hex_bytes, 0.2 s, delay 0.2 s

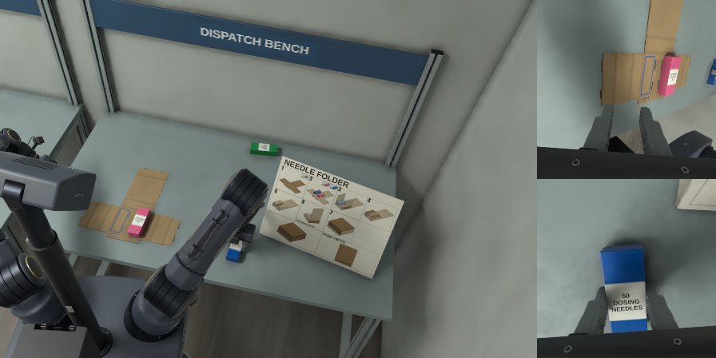R 7 1440 882, 0 100 0, 96 0 -26, 39. L -585 1322 1011, 62 78 -12, 76 -63 -15, 29. Base. Camera 1462, 6 77 63, 100 -8 0

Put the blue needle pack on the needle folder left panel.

8007FD6FD800800800B99800800800800800800BBB800800800
